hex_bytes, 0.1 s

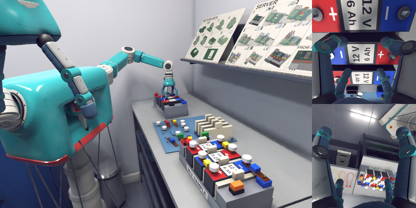R -150 66 207, 0 100 0, 27 0 96, 126, tips 0 -73 123, 72 0 123, 0 72 123, -72 0 123. L 76 367 1239, 0 100 -1, 49 1 87, 76, tips 0 45 122, 44 0 123, 0 -44 123, -44 0 123. Base. Camera 1341, -2 32 95, 100 7 0

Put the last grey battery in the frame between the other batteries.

8008008008008008000008008008008008008008008008008008008008008008008008008006708007FE80D817800804800800800800800800800800800
